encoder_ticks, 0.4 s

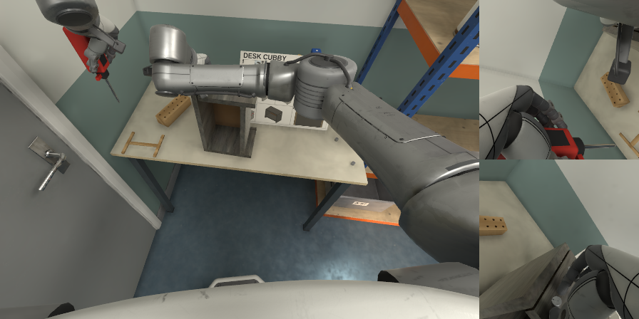R joints 77 12 -74 76 38 -98 78, 719 48 1105, -5 -30 -95, 99 -15 0, 9, tips 17 32 122, 18 69 123, 7 47 80, -11 44 71. L joints 115 65 -114 102 -113 62 -135, 666 296 1250, 8 52 -85, -98 21 3, 36, tips 14 -24 134, 26 -76 136, 7 -75 135, -11 -74 131. Torso joints 887. Base. Head -5 56. Camera 128 -4 1573, 55 -5 -83, -9 -100 0
2921,2188,1204,2915,2476,929,2940,9,17,32,122,18,69,123,7,47,80,-11,44,71,3361,2788,756,3210,766,2758,507,36,14,-24,134,26,-76,136,7,-75,135,-11,-74,131,887,0,0,2048,1990,2684

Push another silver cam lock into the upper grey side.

2915,2188,1192,2925,2456,933,2953,10,16,32,122,18,69,124,7,47,80,-11,44,71,3361,2788,756,3208,767,2758,505,20,29,-75,110,22,-44,123,6,-61,129,-10,-65,128,887,0,0,2048,1990,2684
